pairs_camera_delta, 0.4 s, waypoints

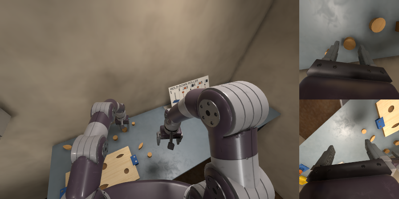R 99 227 646, 0 72 69, -100 3 -3, 94. L -200 219 949, 0 72 69, -100 4 -4, 60. Base. Camera 859, 0 -72 -69

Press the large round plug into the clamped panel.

R: position x=+0 y=+0 z=+0 | L: position x=+0 y=+11 z=+11 rotation rx=+0.2 ry=+0.0 rz=+0.0 | base forward=+0 left=+0 turn_left=+0.0
